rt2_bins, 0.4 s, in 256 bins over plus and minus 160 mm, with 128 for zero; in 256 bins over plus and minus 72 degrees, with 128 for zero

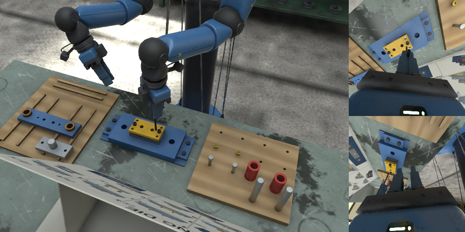R 402 -244 135, 15 50 -85, -92 -24 -30, 22. L 513 -48 141, 0 0 -100, 72 69 0, 5. Base. Camera 1111 138 842, -64 -14 -75, -22 98 1

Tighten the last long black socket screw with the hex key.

0 128 128 128 128 128 128 195 123 133 126 128 128 128 255 128 128 128
